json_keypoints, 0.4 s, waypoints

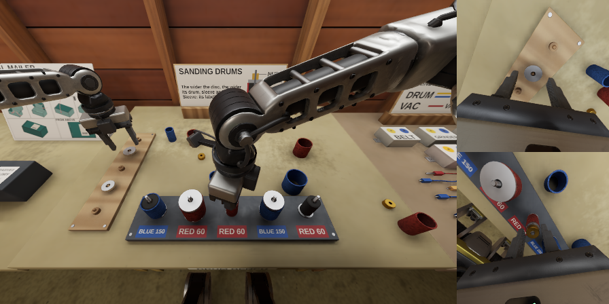R 281 -9 938, 0 0 -100, 94 -35 0, 33. L 492 352 902, -1 0 -100, 38 -92 -1, 59. Base. Head 0 47. Camera 120 0 1259, 68 0 -73, 0 -100 0
{"right": {"points": [281.8, -9.2, 1057.6, 256.8, 0.3, 937.7, 306.1, -18.3, 937.5]}, "left": {"points": [493.0, 351.4, 1022.0, 507.6, 315.3, 901.8, 477.2, 388.4, 902.2]}, "base": [0.0, 0.0, 0.000], "head": [0.000, 0.820]}

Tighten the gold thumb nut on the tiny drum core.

{"right": {"points": [282.1, -9.3, 1057.9, 262.8, -1.9, 938.0, 300.8, -16.4, 937.9]}, "left": {"points": [492.7, 351.2, 1022.1, 507.4, 314.9, 901.9, 477.2, 388.1, 902.2]}}
